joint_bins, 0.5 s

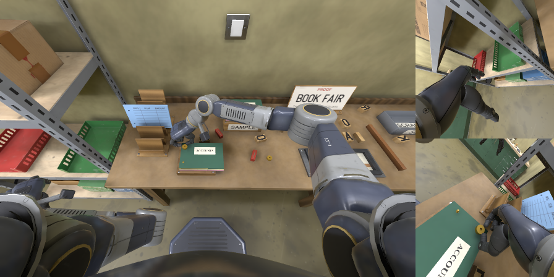R joints 8 73 -94 68 103 -52 -49, 454 109 54, 0 0 -100, -16 99 0, 8, tips 15 28 107, 18 58 109, 7 44 70, -9 39 63, -22 40 57. L joints -14 13 98 122 14 -80 -60, 227 544 85, -7 34 -94, -85 -51 -13, 96, tips 15 12 123, 21 -106 124, 4 -106 125, -13 -107 122, -28 -104 102. Torso joints 599. Base. Head 0 56. Camera 106 1 627, 56 0 -83, 0 -100 0

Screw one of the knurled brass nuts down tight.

127 128 128 127 129 128 127 22 118 130 128 137 125 128 128 128 128 128 128 128 128 128 128 128 128 127 128 127 129 129 255 128 128 128 128 128 128 128 128 128 128 128 128 128 128 128 128 128 128 128 128 128
